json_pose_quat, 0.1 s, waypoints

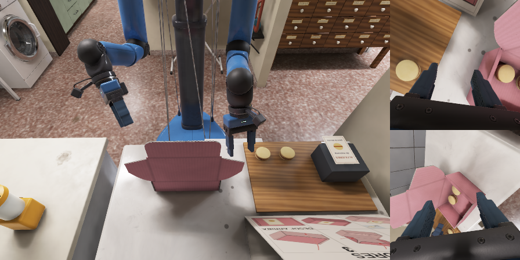R 542 -199 195, 60 37 -71, -56 -44 -70, 75. L 594 167 109, 45 9 -89, 24 -97 2, 61. Base. Camera 972 16 673, -63 0 -77, 1 100 -1
{"right": {"position": [0.542, -0.199, 0.195], "rotation": [0.325, -0.826, 0.415, -0.199], "gripper": 0.075}, "left": {"position": [0.594, 0.167, 0.109], "rotation": [0.018, -0.964, -0.122, -0.234], "gripper": 0.061}, "base": [0.000, 0.000, 0.000]}

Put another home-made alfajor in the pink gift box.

{"right": {"position": [0.543, -0.199, 0.194], "rotation": [0.326, -0.825, 0.418, -0.198]}, "left": {"position": [0.552, 0.260, 0.081], "rotation": [0.039, -0.961, -0.202, -0.187]}}
